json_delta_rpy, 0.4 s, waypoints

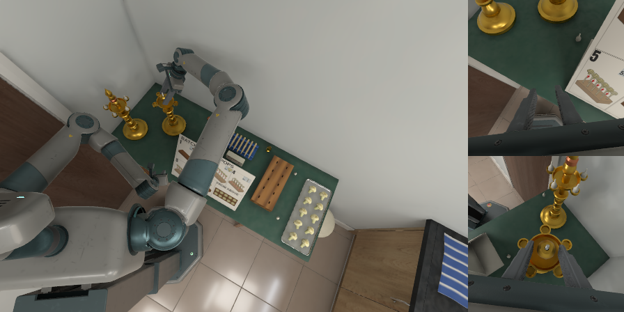R 697 -143 300, -13 49 -86, 97 26 0, 52. L 370 -88 86, 50 4 -87, 8 -100 0, 39. Base. Camera 51 -370 1227, 33 -10 -94, -6 -99 9

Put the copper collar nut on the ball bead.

{"right": {"position": {"x": 0.2, "y": -1.2, "z": 5.1}, "rotation": {"roll": 0.0, "pitch": 0.1, "yaw": 0.0}}, "left": {"position": {"x": 0.2, "y": 0.0, "z": -0.2}}}
